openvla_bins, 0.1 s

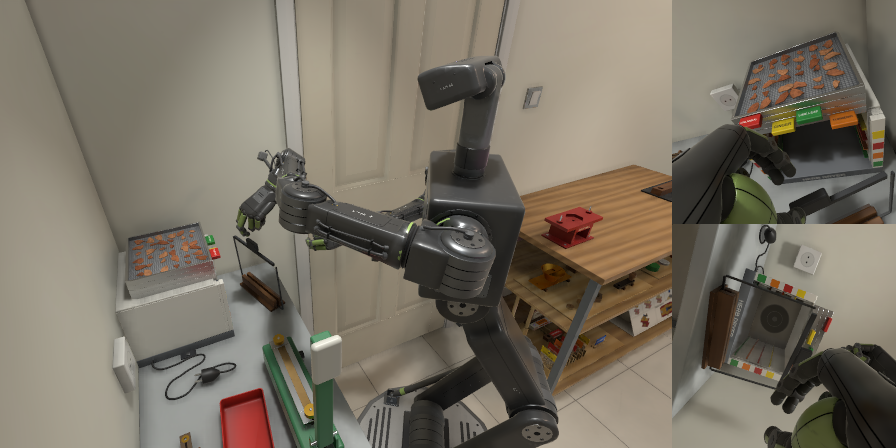R -72 53 1206, -81 0 59, -56 32 -77, 20, tips 15 30 124, 24 64 125, 6 64 125, -10 41 66, -21 39 60. L -241 11 1073, -18 76 63, 70 -35 62, 30, tips 15 -25 124, 24 -69 126, 6 -69 125, -10 -40 66, -22 -39 60. Base. Camera 814, -1 -86 -51

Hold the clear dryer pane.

128 128 128 128 128 128 52 128 128 128 128 128 128 128 128 128 128 128 128 128 128 128 127 131 130 128 128 128 78 128 128 128 128 128 128 128 128 128 128 128 128 128 128 128 128 128 128
